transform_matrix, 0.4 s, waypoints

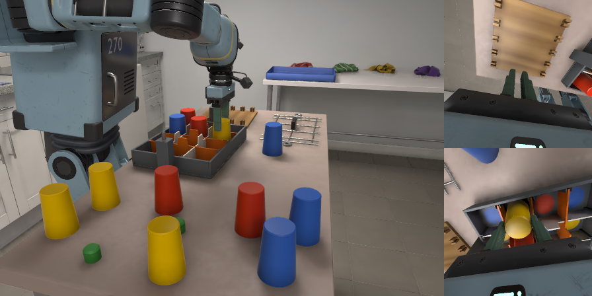R 383 -31 87, 0 0 -100, -26 -97 0, 52. L 332 334 155, 0 0 -100, -18 -98 0, 13. Base. Camera 483 -964 386, -10 92 -37, 99 10 -1
right matrix: 0.966 -0.258 0.000 0.383 -0.258 -0.966 0.005 -0.031 -0.001 -0.005 -1.000 0.087; gripper: 0.052
left matrix: 0.984 -0.176 -0.001 0.332 -0.176 -0.984 -0.005 0.334 0.000 0.005 -1.000 0.155; gripper: 0.013
base: 0.000 0.000 0.000

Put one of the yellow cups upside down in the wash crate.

right matrix: 0.966 -0.258 -0.006 0.383 -0.258 -0.966 -0.001 -0.031 -0.006 0.003 -1.000 0.085; gripper: 0.067
left matrix: 0.984 -0.176 0.000 0.332 -0.176 -0.984 -0.005 0.334 0.001 0.005 -1.000 0.155
